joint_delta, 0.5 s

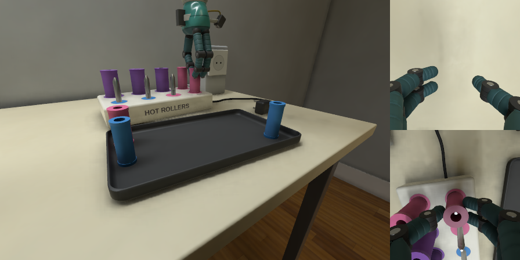R joints 99 73 -59 87 92 -98 -137, 567 -308 901, 0 -1 -100, -100 9 0, 23, tips 0 -21 145, 12 18 147, -12 20 146. L joints 92 82 -43 114 -79 104 57, 454 269 950, 0 -2 -100, 100 0 0, 46, tips 0 32 146, 12 -31 147, -12 -31 147. Torso joints 381. Base. Head -33 24. Camera 172 -50 938, 77 -50 -41, -55 -84 0

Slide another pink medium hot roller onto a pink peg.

R500499500499500500500505t500497500i500503500m500503500 L500500500500500500500501t500500500i500500500m500500500 B500500500
